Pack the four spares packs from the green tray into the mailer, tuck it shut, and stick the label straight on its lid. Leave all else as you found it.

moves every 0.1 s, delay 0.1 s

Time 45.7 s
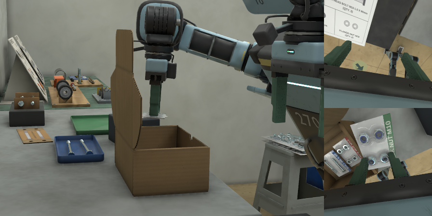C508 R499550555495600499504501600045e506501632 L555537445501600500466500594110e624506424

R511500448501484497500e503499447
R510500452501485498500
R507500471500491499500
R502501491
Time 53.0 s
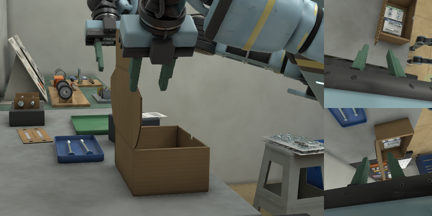C508 R471524567514580442597500524039e532504626 L494524465486580558597499524040e575507438

hold
hold
R504509490500500501497 L498509506499499500497
R507520482500500500484 L495518513499499500491e500507496
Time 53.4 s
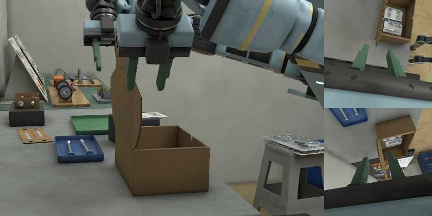C508 R470524567514580441597500523039e532504624 L494524465486580559597501523040e573506440

R507524479 L495522515e500510496
R505522481500500500495 L496520514500500500492e500510497
R504516486 L497517513e499508498
R502509493 L497514512500500500495
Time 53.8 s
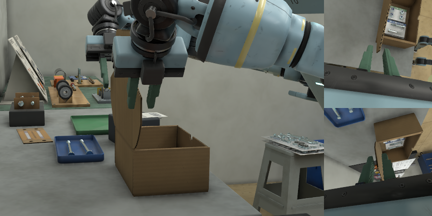C508 R473534558514580442597500523018e531509627 L492533472486580558597501523023e573510438

R500504497 L498510509
R500501499 L499506506
L499503502
hold
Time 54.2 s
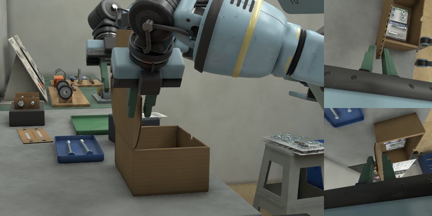C508 R473536557514580442597500523018e531510627 L491537475486580558597501523018e573513438

R500500500
R500500500500500500482 L500500500500500500482
hold
hold
hold
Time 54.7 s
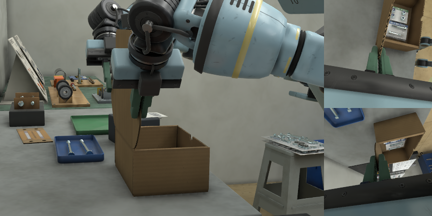C508 R473535557514580441597500523003e531510627 L491537475486580558597501523003e573513438

R501500500500502500500 L501500500500499500500
R504500501500508500500 L504500501500492500500
R508500501500515500500e509497531 L508500503500484500500
R511500501500519500500e511494534 L510500504500481500500
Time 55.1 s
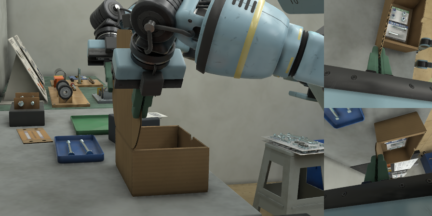C508 R474536557511580441598500518002e531510630 L492537475483580558596501528002e575513436

R512500500500519500500 L510500504501481499500
R511499499500519499500 L509499505501481499500
R510499498500519499500 L508499506500481499500
R510499498500519500500 L508499506500481500500
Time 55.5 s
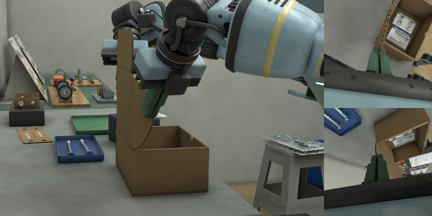C508 R479536557493580440599500489002e536508644 L496537477467580550584500554002e584513426

R510499497500519500500 L508500507500481500500e513490492
R510500496500519499500 L507500508500481499500
R510499496500519499500 L507500508500481499500
R509499495500519500500e505484500 L506500509500481499500
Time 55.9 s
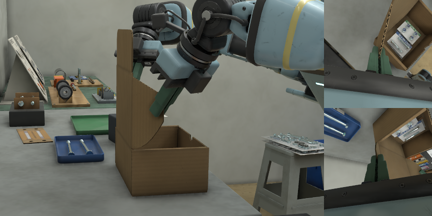C508 R483536556476580444592500460002e540504649 L499537480453580539564500576002e590510422

R509499494500519500500e504483497 L505500509500481499500
R508499493500519500500e503483494 L504500509500481499500
R508500493500519499500e501486491 L504500510500482500500
R507500493500519499500e496494487 L504500510500482500500
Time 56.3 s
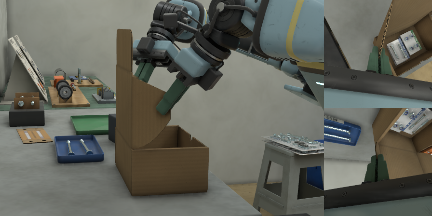C508 R487536553461580454576500435002e542497649 L502537484444580524539500592002e591505423

R507500492500519499500e494496484 L503500511500481500500
R506500491500519500500e494495482 L501500511501481500500
R506500491500519500500e492498480 L501500511501481500500
R505499491500519499500e492497477 L501500511500481500500
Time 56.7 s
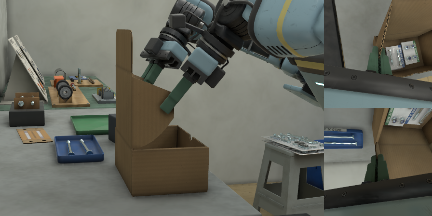C508 R490536550449580467554500416002e540495642 L503537489440580507511500599002e587500428

R505500490500519500500 L500500511500481500500
R505501490499518501500 L500501511500482501500
R506502491499517503500 L501502511500483504500
R507504493497515507500 L503505510500485508500
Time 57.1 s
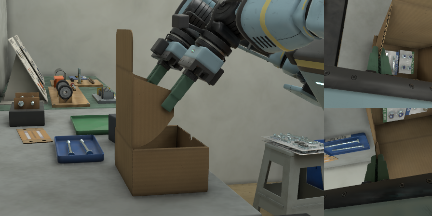C508 R492536546441579483528500404002e537492632 L503537493440579489482500598002e580495437

R509507495496512511500 L505508508499488511500
R509510498496507514500 L507511506497494515500
R509512500496502517500e499501499 L508513504496498517500
R509514502496500518500 L509515502495500518500e498505499
